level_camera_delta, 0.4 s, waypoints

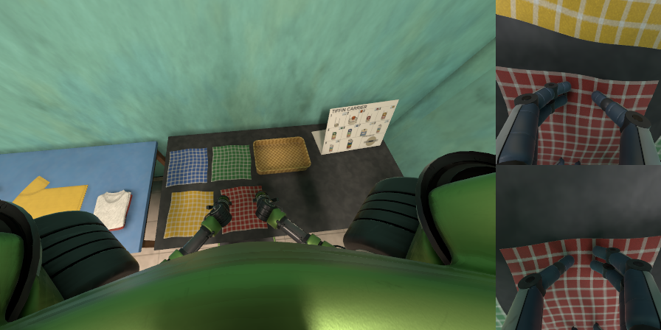R 71 945 204, 0 100 0, 11 0 -99, 24, tips 0 -15 146, 12 29 147, -12 24 146. L -122 945 181, 0 100 0, -11 0 99, 33, tips 0 28 146, 12 -19 147, -12 -24 147. Base. Camera 962, 0 90 43, 100 0 0

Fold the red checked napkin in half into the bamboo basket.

R501503499500500500492t500508497i500496499m500497499 L500503500500500500488t500490498i500508498m500507498 B500500500
